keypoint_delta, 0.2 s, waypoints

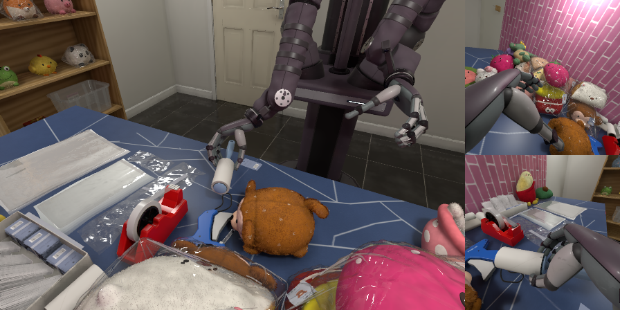R -25 479 624, -20 81 -56, -97 -9 21, 45, tips 15 10 140, 21 69 141, 4 71 141, -12 63 136, -27 66 121. L 316 286 517, -77 48 -43, -43 12 90, 114, tips 15 24 137, 21 -109 141, 4 -109 141, -13 -110 136, -28 -111 118. Camera 559, 0 58 81, 100 1 0

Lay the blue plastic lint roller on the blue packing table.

R519510529499501507526498483t501520498i499488497m500492498r500500500l500500500 L500500500500500500500500500
